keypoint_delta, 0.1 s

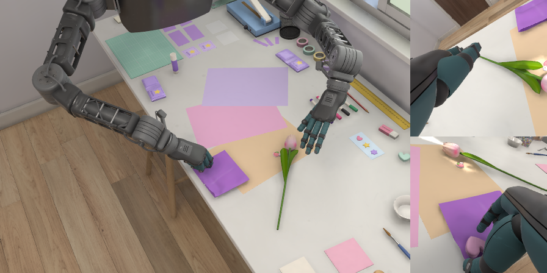R -144 1189 1056, 10 96 24, 95 -2 -32, 28, tips 15 17 124, 15 76 125, 6 44 74, -10 40 66. L 228 1109 1065, 6 99 -12, 61 6 79, 30, tips 55 -104 74, 27 -143 97, 4 -153 102, -18 -145 98. Base. Camera 1953, -8 71 70, 99 11 0

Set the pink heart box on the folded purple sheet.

R498476499496500501505500498t500500500i500501500m500500500r500500500 L500500500497500496502501503t500500500i500500500m500500500r500501500 B500500500
